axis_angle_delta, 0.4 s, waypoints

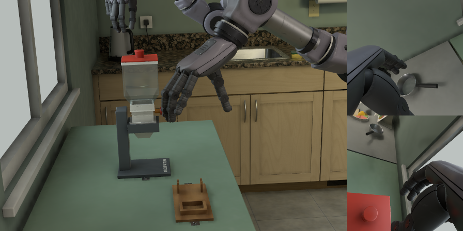R 576 -285 470, -2 -1 -100, 68 73 -2, 46, tips 14 16 124, 23 77 125, 5 77 125, -11 40 66, -27 38 59. L 592 425 389, 0 0 -100, -100 0 0, 96, tips 15 12 123, 26 -105 124, 5 -106 125, -16 -106 122, -40 -102 103. Base. Camera 903 1350 660, -26 -92 -28, -96 28 -4

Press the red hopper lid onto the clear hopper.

done
